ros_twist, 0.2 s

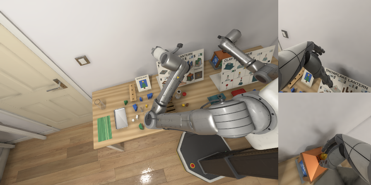R 673 -397 978, 0 0 -100, 47 -88 0, 31, tips 15 27 134, 25 74 135, 6 75 135, -11 45 63. L 608 225 1258, 45 -53 -72, -83 -55 -11, 104, tips 9 10 133, 25 -112 135, 6 -113 135, -11 -113 131. Base. Camera 32 500 1853, 52 -3 -86, -31 -94 -15

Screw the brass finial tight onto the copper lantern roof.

right_twist: {linear: {x: 0.000, y: 0.000, z: 0.000}, angular: {x: 0.03, y: -0.02, z: 1.93}}
right_gripper: {position: 0.032}
right_thumb: {thumb_x: 0.000, thumb_y: 0.000, thumb_z: 0.000}
right_index: {index_x: 0.000, index_y: 0.000, index_z: 0.000}
right_middle: {middle_x: 0.000, middle_y: 0.000, middle_z: 0.000}
right_ring: {ring_x: 0.000, ring_y: -0.005, ring_z: 0.017}
left_twist: {linear: {x: -0.002, y: -0.002, z: 0.001}, angular: {x: 0.00, y: 0.00, z: 0.00}}
left_gripper: {position: 0.104}
left_thumb: {thumb_x: 0.000, thumb_y: 0.000, thumb_z: 0.000}
left_index: {index_x: 0.000, index_y: 0.000, index_z: 0.000}
left_middle: {middle_x: 0.000, middle_y: 0.000, middle_z: 0.000}
left_ring: {ring_x: 0.000, ring_y: 0.000, ring_z: 0.000}
cmd_vel: {linear: {x: 0.000, y: 0.000}, angular: {z: 0.00}}
